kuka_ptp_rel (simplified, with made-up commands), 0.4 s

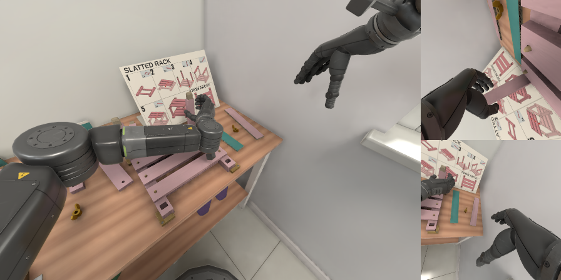R joints 128 68 -78 109 -92 95 -140, 467 -328 1089, 0 0 -100, 100 0 0, 96, tips 15 -12 123, 21 106 124, 4 106 125, -13 107 122, -28 104 102. L joints 97 3 -101 82 7 -78 16, 672 -42 917, 78 59 -20, -60 80 1, 42, tips 13 -19 124, 20 -76 125, 3 -77 125, -13 -77 122, -29 -76 109. Torso joints 179. Base. Camera 164 -17 1262, 69 -14 -71, -17 -99 3

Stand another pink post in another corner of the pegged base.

R: PTP_REL {A1 0.14, A2 -0.08, A3 0.07, A4 -0.01, A5 0.05, A6 0.15, A7 0.05}
L: PTP_REL {A1 4.91, A2 1.12, A3 5.71, A4 4.81, A5 10.74, A6 -1.62, A7 -3.87}
L: GRIP(38.3)
L: SET_thumb({thumb_x 1.1, thumb_y -5.1, thumb_z 0.6})
L: SET_index({index_x 0.0, index_y 2.5, index_z 0.0})
L: SET_middle({middle_x 0.8, middle_y 1.6, middle_z 0.1})
L: SET_ring({ring_x 1.2, ring_y 2.9, ring_z 0.0})
L: SET_little({little_x 1.0, little_y 2.3, little_z 0.1})
